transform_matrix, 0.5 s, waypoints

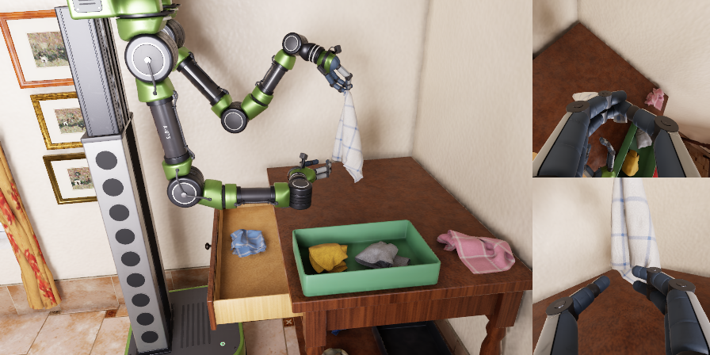R 577 -54 959, 76 65 1, 65 -76 0, 31, tips 0 -25 145, 12 23 146, -12 23 146. L 693 18 1204, 64 -7 -77, 34 -87 36, 0, tips 0 -1 139, 12 -1 142, -12 -8 145. Base. Camera 212 -1309 1542, 12 89 -43, 99 -16 -5
right matrix: -0.004 0.649 0.761 0.577 -0.006 -0.761 0.649 -0.054 1.000 -0.002 0.007 0.959; gripper: 0.031; thumb: 0.000 -0.025 0.145; index: 0.012 0.023 0.146; middle: -0.012 0.023 0.146
left matrix: 0.692 0.336 0.639 0.693 0.490 -0.869 -0.073 0.018 0.531 0.363 -0.766 1.204; gripper: 0.000; thumb: 0.000 -0.001 0.139; index: 0.012 -0.001 0.142; middle: -0.012 -0.008 0.145
base: 0.000 0.000 0.000

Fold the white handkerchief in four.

right matrix: -0.004 0.649 0.761 0.577 -0.006 -0.761 0.649 -0.053 1.000 -0.002 0.007 0.958; index: 0.012 0.024 0.147
left matrix: 0.671 0.373 0.641 0.693 0.532 -0.844 -0.065 0.017 0.517 0.384 -0.765 1.205; thumb: 0.000 -0.016 0.129; index: 0.012 0.013 0.134; middle: -0.012 0.013 0.134
